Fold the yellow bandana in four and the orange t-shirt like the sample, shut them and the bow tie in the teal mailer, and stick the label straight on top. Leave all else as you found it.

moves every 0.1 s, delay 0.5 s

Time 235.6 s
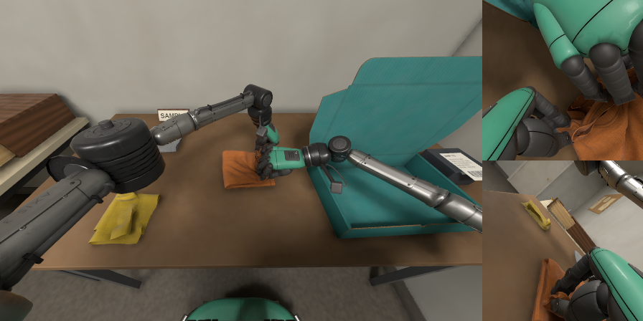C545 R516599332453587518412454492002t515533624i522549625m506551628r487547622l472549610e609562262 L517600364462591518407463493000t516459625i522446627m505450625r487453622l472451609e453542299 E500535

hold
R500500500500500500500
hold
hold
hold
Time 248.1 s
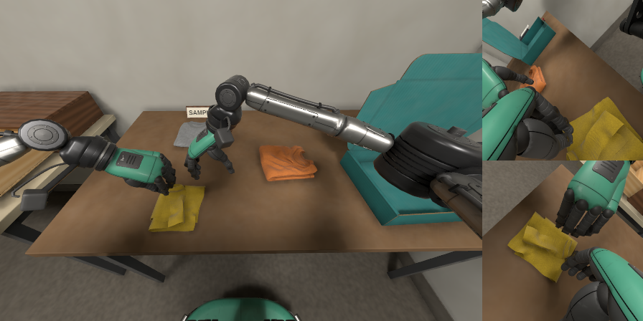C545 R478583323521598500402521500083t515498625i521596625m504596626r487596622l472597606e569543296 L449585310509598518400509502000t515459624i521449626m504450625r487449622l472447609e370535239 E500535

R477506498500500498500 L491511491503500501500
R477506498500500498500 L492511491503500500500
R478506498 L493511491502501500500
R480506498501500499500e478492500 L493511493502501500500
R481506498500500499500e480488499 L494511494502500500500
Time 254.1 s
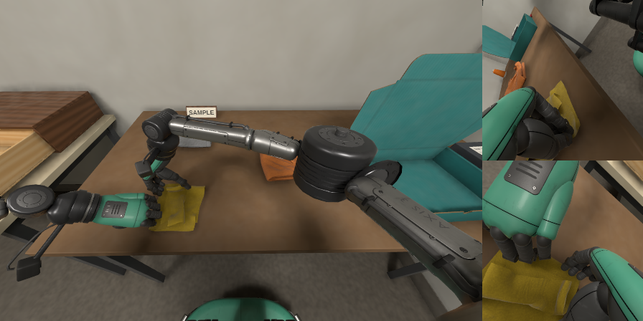C545 R447601322531595499405531501083t515498625i521596625m504596626r487596622l472597606e533543295 L438606300509595531400508503000t514458624i521450625m504452625r487453622l472451609e369526225 E500535

R504500500
R507500500 L500501500
R508499500
R510499500
R510499500501499500500
R511500501e512497503
R511500500
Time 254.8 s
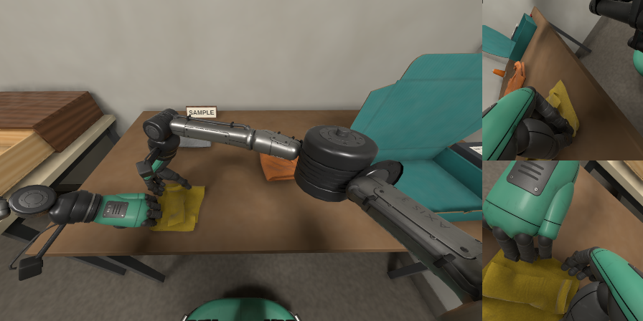C545 R447601322531595499405531501083t515498625i521596625m504596626r487596622l472597606e534543296 L438606300509595531400508503000t514458624i521450625m504452625r487453622l472451609e369526226 E500535

R512500500
R513499500
R512499500
R512498500
R511498500
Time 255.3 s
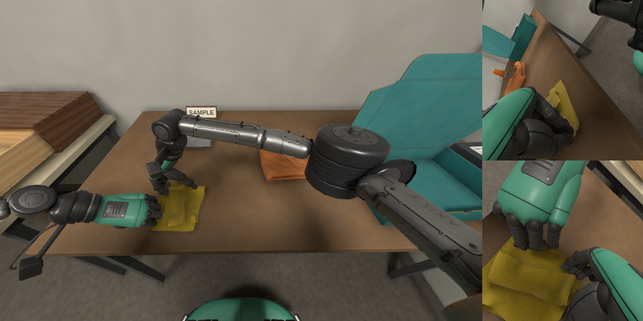C545 R452601322531595500405531501084t515498625i521596625m504596626r487596622l472597606e539543297 L438607300509595531400508503000t514458624i521451625m504452625r487453622l472451609e369526226 E500535

R511498501
R509498500
R509498500
R507498500
R506499501
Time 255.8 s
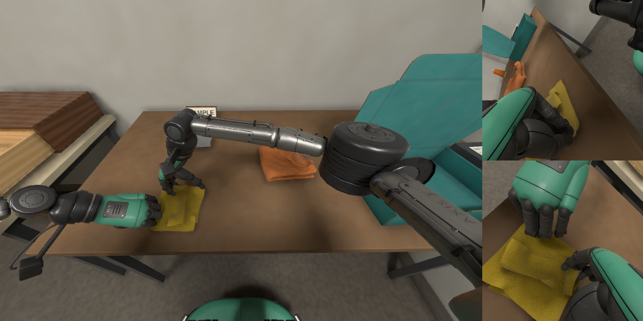C545 R458601322531595500405531500084t515498625i521596625m504596626r487596622l472597606e546543298 L438607300509595531400508503000t514458624i521451625m504452625r487453622l472451609e369526226 E500535

hold
hold
hold
R502499499
R504498499
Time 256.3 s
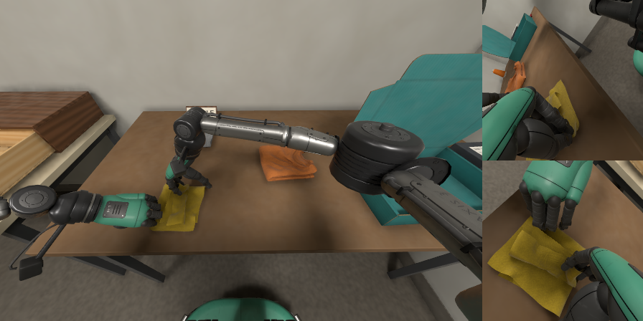C545 R463600322531595500405531501084t515498625i521596625m504596626r487596622l472597606e550543298 L438607300509595531400508503000t514458624i521451625m504452625r487453622l472451609e369526226 E500535

R506498500
R507498500
R508498499
R508498499
R509498500
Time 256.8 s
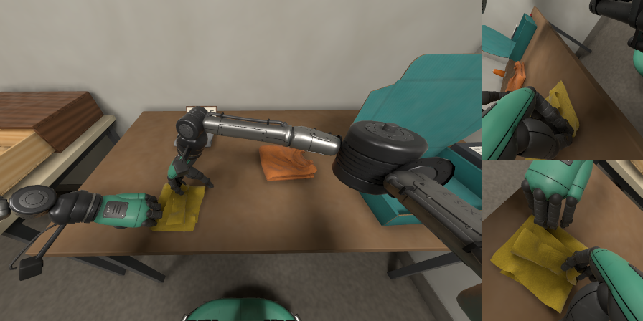C545 R464599322531595500405531500084t515498625i521596625m504596626r487596622l472597606e551543298 L438607300509595531400508503000t514458624i521451625m504452625r487453622l472451609e369526226 E500535

R509498500e507496501
R509499499
R509499500
R508500499
R507500500
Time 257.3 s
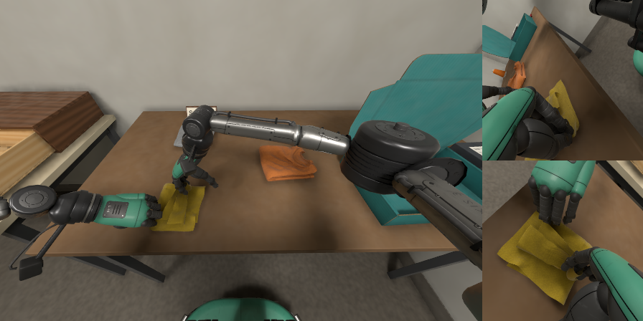C545 R468599322531595500405531501084t515498625i521596625m504596626r487596622l472597606e555543298 L438607300509595531400508503000t514458624i521451625m504452625r487453622l472451609e369526226 E500535

R506500499
R505500500
hold
hold
hold
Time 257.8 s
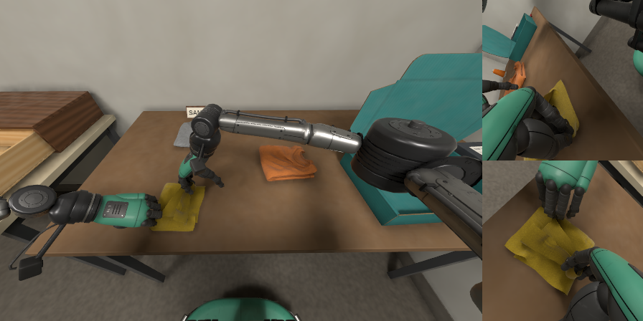C545 R472598322531595500405531501084t515498625i521596625m504596626r487596622l472597606e560542298 L438606300509595531400508503000t514458624i521451625m504452625r487453622l472451609e369526226 E500535

hold
hold
R502499500
R504499500
R506499500
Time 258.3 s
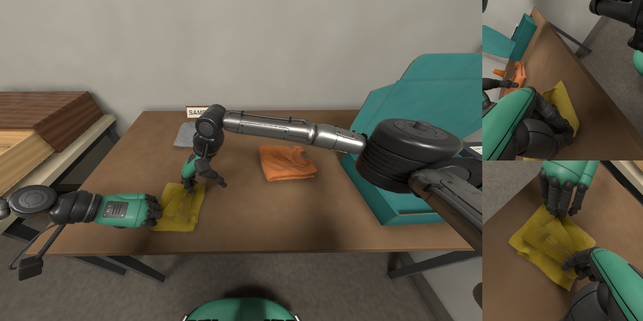C545 R474598322531595500405531500084t515498625i521596625m504596626r487596622l472597606e562542298 L438606300509595531400508503000t514458624i521451625m504452625r487453622l472451609e369526226 E500535

R507499500
R508499500499500499500
R509499500
R509500500
R509501500
R509501501
R508501501m500499500
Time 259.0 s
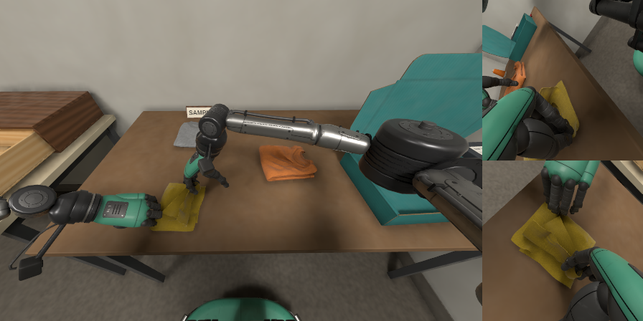C545 R476598321531595500405531500084t515498625i521596625m504596626r487596622l472597606e563542298 L438606300509595531400508503000t514458624i521451625m504452625r487453622l472451609e369526226 E500535

R506502500
R505502500
Rm500499499
hold
hold
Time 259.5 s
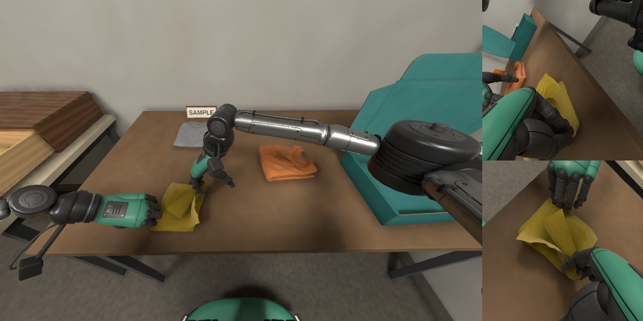C545 R480598321531595499405531500084t515498625i521596625m504597626r487596622l472597606e567542297 L438606300509595531400508503000t514458624i521451625m504452625r487453622l472451609e369526226 E500535

Rm500499500
hold
hold
hold
Rm500499501
